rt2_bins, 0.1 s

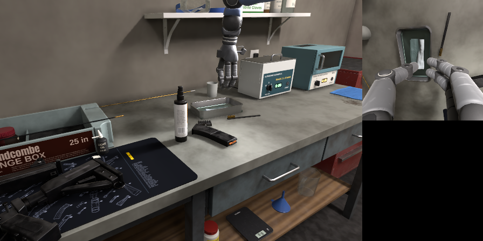R 975 -610 150, 10 -6 -99, -77 63 -12, 19, tips 0 -22 177, 15 20 178, -15 19 178. Camera 539 365 419, 52 -76 -39, -83 -56 -1

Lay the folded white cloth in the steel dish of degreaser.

0 118 133 133 128 128 128 165 128 125 128 128 131 128 128 131 128
